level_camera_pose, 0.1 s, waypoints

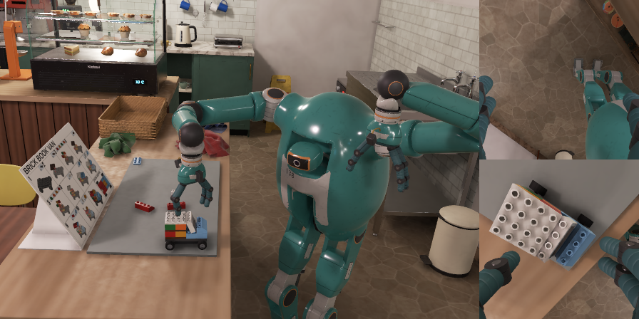R -114 668 1194, 0 100 4, 74 -3 67, 81, tips 0 -49 146, 12 48 147, -12 49 147. L 372 467 1037, 0 100 0, -72 0 69, 126, tips 0 75 145, 12 -74 147, -12 -74 147. Base. Camera 807, 2 39 92, 100 -5 0
R472667549500600504574497567081t500500500i500500500m500500500 L593617509500600500428500569126t500500500i500500500m500500500 B500500500

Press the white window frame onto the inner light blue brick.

R471666549502599514599497513079t500501500i500499500
